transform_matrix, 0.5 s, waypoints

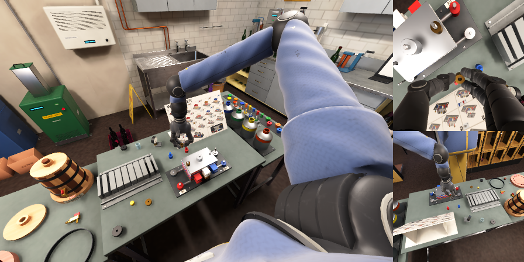R 665 -254 157, 1 0 -100, 62 79 1, 10, tips 0 -17 176, 15 14 178, -15 17 178. Base. Camera 130 -48 775, 64 -36 -67, -49 -87 0
matrix: -0.787 0.617 0.009 0.665 0.617 0.787 0.003 -0.254 -0.005 0.009 -1.000 0.157; gripper: 0.010; thumb: 0.000 -0.017 0.176; index: 0.015 0.014 0.178; middle: -0.015 0.017 0.178
base: 0.000 0.000 0.000

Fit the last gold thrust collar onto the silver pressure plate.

matrix: -0.646 0.763 0.004 0.546 0.763 0.646 0.002 -0.377 -0.001 0.004 -1.000 0.190; gripper: 0.000; thumb: 0.000 -0.012 0.174; index: 0.015 0.010 0.177; middle: -0.015 0.012 0.176
